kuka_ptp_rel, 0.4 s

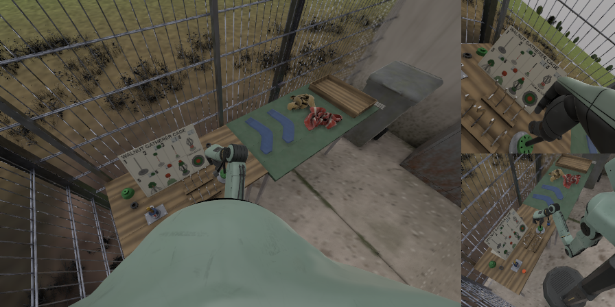R joints 10 3 117 29 -91 -39, 537 32 231, 2 4 -100, 80 60 4, 9, tips 20 36 149, 21 76 151, 8 52 89, -14 48 80. Torso joints 831. Base. Camera 100 -8 979, 55 -6 -83, -10 -99 0

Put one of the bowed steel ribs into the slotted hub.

PTP_REL {A1 3.70, A2 4.71, A3 -11.69, A4 12.44, A5 -9.97, A6 -26.30}
GRIP(9.2)
